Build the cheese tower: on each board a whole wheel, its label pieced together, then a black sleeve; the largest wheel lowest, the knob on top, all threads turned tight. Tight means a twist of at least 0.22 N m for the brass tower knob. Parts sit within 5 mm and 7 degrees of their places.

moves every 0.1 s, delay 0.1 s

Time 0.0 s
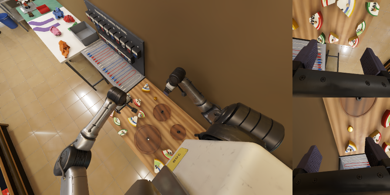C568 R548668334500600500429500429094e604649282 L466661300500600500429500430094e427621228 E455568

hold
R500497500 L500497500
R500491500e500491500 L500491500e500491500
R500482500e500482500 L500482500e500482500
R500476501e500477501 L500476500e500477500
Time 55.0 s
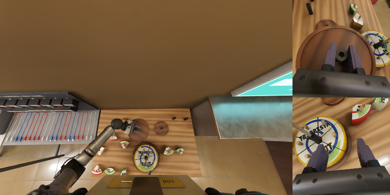C569 R521718185526564573594500466063e578644155 L490697259583551478474500403023e404653206 E500569

R552500538488500505500 L510437466499520499500
R548501542489500504500 L510442465500518499500
R545501541489500504500 L509453465500516499500
R539501535490500503500 L509468464500514499500
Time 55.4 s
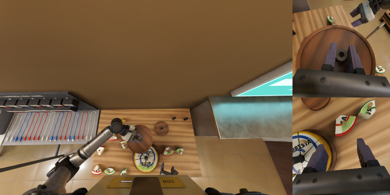C569 R544718199521578559594500466063e604639163 L494671243574551456449500414023e398650209 E500569

R532501528493500502500 L510484464500512499500
R520501517495501502500 L510496463499510499500
R509501507 L509501463499508500500
L509503463500508500500
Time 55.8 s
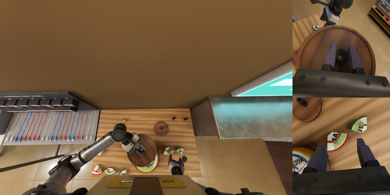C569 R558718212518585549594500466063e617635172 L498663227565550443435500424023e400651209 E500569

R499500500 L509503462500508500500
L509503464500507500500
L508502468500507500500
L506502476500506500500
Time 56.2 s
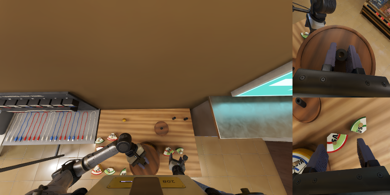C569 R558718212518585549594500466063e617635173 L502665209558550436426500433023e404652202 E500569

L503501488
hold
hold
hold
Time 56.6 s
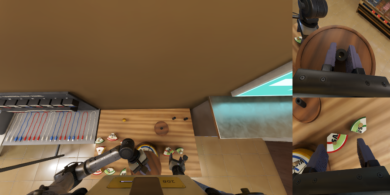C569 R558718212518585549594500466063e617635173 L504665205555550433423500436023e405653201 E500569

L500504500
L500509500
L500512500
L500512500
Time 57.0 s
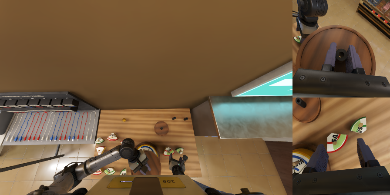C569 R558718212518585549594500466063e617635173 L504668205555550433423500436023e404653201 E500569

L500512500
L500511500
L500506501
L500502501
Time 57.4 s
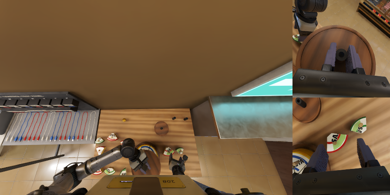C569 R558718212518585549594500466063e617635173 L504673205555550433423500436023e404653200 E500569

hold
hold
R495511508494504503500 L500513500
R490522516487508505500 L500526500
R488525521486510506500 L500535500
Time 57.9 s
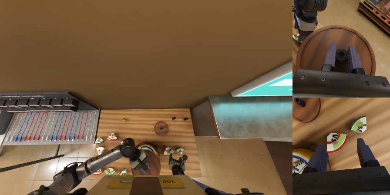C569 R557721214518588543593500462063e615638175 L504677205555550433423500436023e405653200 E500569

R489522517487510506500 L500537500
R493513510492506504500 L500539500
R497504504497502502500 L500539500
L500539499
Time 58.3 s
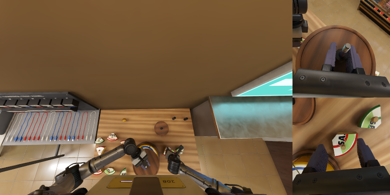C569 R553729220515595528588500452063e611643180 L504691205555550433423500436023e406653199 E500569

L500538500
L500538501
L499537500
L500531500
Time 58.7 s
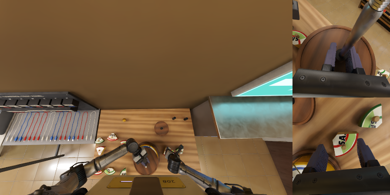C569 R553729220515595527588500452063e611642180 L504708205555550433423500436023e411655200 E500569

L499525500
L500517501
L500511500500500500519
L500505500
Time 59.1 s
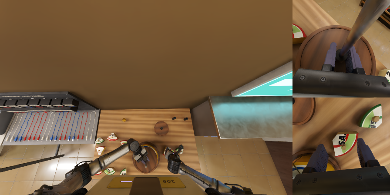C569 R553729220515595527588500452063e611642180 L504719205555550433423500436023e416657201 E500569

hold
hold
hold
hold
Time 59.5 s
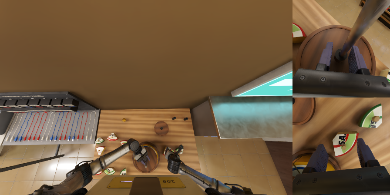C569 R553729220515595527588500452063e611642180 L504720205555550433423500436041e416657201 E500569

L499499502
L492492510
L484484519501499500500
L479479525503497502500
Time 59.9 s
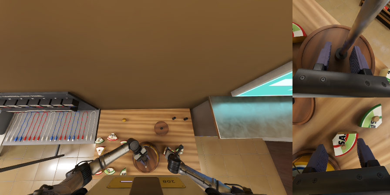C569 R553729220515595527588500452063e611642180 L503719206555550433423500436042e414657201 E500569

L478478526505494505522
L479480525511487512500
L479483523516479519500
L480489521518474524500e481487471
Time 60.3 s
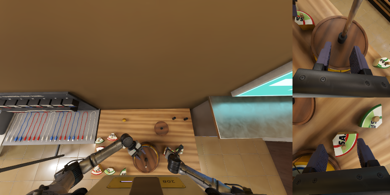C569 R553729220515595527588500452063e611642180 L494710217557561444430499428043e403652202 E500569

L480496521517473526500e495492467
L481505521515474528500
L479513520512474530500
L480521518509473531500
